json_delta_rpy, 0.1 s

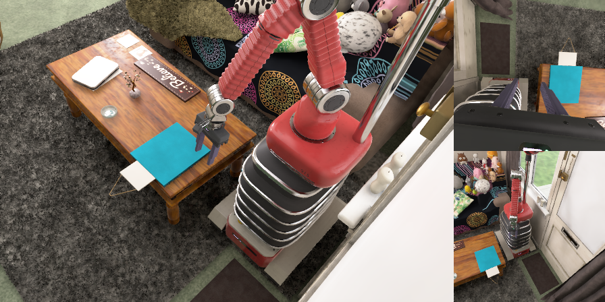R 391 -206 790, 15 -7 -99, -11 -99 6, 62. Camera 955 357 1871, -47 -38 -80, -70 71 7

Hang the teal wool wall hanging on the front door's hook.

{"arm": {"position": {"x": -4.7, "y": -20.3, "z": -11.5}, "rotation": {"roll": -0.1, "pitch": -0.1, "yaw": -2.7}}}
